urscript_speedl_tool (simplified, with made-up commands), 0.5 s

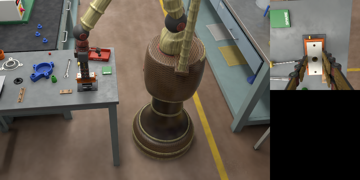R -263 1019 1052, -4 100 -1, 11 -1 -99, 38. Base. Camera 1974, 1 74 67, 100 -2 0

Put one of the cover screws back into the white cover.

speedl(in_tool([-0.001, 0.000, 0.000, 0.00, 0.00, 0.00]), a=5)
rq_move(155)
set_base([0.000, 0.000, 0.000])
